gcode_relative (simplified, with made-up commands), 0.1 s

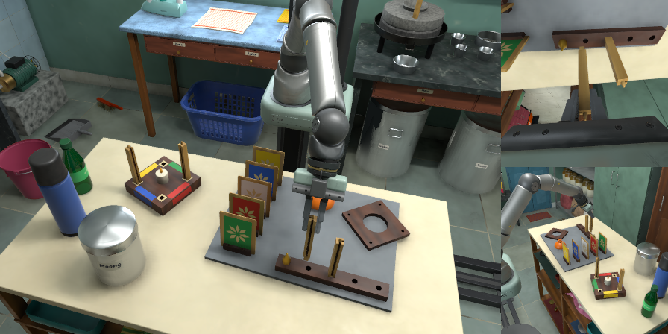R 737 168 193, 53 0 -85, 0 100 0, 16. Camera 1318 181 884, -71 -19 -67, -26 96 1

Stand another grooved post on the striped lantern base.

G91 G1 X-2.7 Y-12.2 Z20.8 A0.0 B0.0 C-2.8 S0.0
